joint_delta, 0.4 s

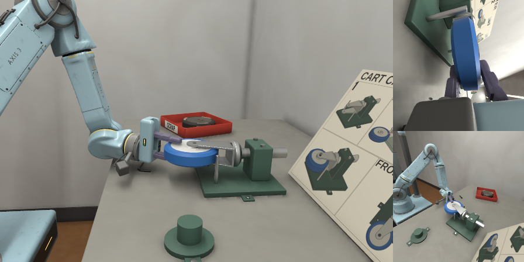R joints -67 40 -22 134 -123 85 59, 465 183 53, 87 -49 -5, 5 -2 100, 32. Torso joints 372. Base. Camera 405 -492 305, 15 95 -27, 99 -15 4

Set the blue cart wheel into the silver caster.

R513507494481491491495468 B500500500
